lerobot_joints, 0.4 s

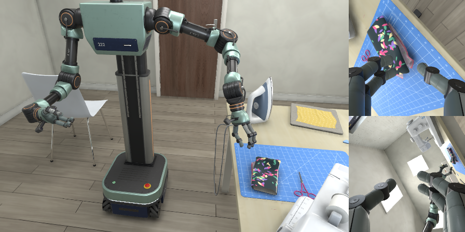R joints 5 10 82 111 -70 115, 530 -88 980, 37 91 18, -44 34 -83, 34, tips 0 -26 145, 12 24 147, -12 25 147. L joints -25 74 89 49 -44 53, 434 649 857, 38 30 -88, -68 -55 -48, 35, tips 0 25 145, 12 -29 147, -12 -24 147. Torso joints 746. Camera 1298 467 1448, -87 -12 -48, -14 99 0
{"right_j1.pos": 5.1, "right_j2.pos": 9.6, "right_j3.pos": 82.1, "right_j4.pos": 111.4, "right_j5.pos": -70.1, "right_j6.pos": 115.4, "right_grip.pos": 27, "right_thumb_x.pos": 0.0, "right_thumb_y.pos": -25.8, "right_thumb_z.pos": 145.4, "right_index_x.pos": 11.5, "right_index_y.pos": 24.5, "right_index_z.pos": 146.8, "right_middle_x.pos": -11.5, "right_middle_y.pos": 25.3, "right_middle_z.pos": 147.0, "left_j1.pos": -24.6, "left_j2.pos": 74.2, "left_j3.pos": 89.5, "left_j4.pos": 49.5, "left_j5.pos": -44.5, "left_j6.pos": 53.2, "left_grip.pos": 27, "left_thumb_x.pos": 0.0, "left_thumb_y.pos": 25.2, "left_thumb_z.pos": 145.1, "left_index_x.pos": 11.5, "left_index_y.pos": -29.5, "left_index_z.pos": 146.8, "left_middle_x.pos": -11.5, "left_middle_y.pos": -23.6, "left_middle_z.pos": 146.7, "t1.pos": 746.2}

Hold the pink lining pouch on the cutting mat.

{"right_j1.pos": 5.0, "right_j2.pos": 9.6, "right_j3.pos": 82.2, "right_j4.pos": 111.4, "right_j5.pos": -70.0, "right_j6.pos": 115.4, "right_grip.pos": 27, "right_thumb_x.pos": 0.0, "right_thumb_y.pos": -26.4, "right_thumb_z.pos": 145.4, "right_index_x.pos": 11.5, "right_index_y.pos": 24.7, "right_index_z.pos": 146.7, "right_middle_x.pos": -11.5, "right_middle_y.pos": 25.3, "right_middle_z.pos": 147.2, "left_j1.pos": -23.7, "left_j2.pos": 74.9, "left_j3.pos": 91.7, "left_j4.pos": 49.1, "left_j5.pos": -48.1, "left_j6.pos": 55.9, "left_grip.pos": 22, "left_thumb_x.pos": 0.0, "left_thumb_y.pos": 20.7, "left_thumb_z.pos": 144.7, "left_index_x.pos": 11.5, "left_index_y.pos": -23.7, "left_index_z.pos": 146.1, "left_middle_x.pos": -11.5, "left_middle_y.pos": -19.7, "left_middle_z.pos": 146.3, "t1.pos": 746.2}
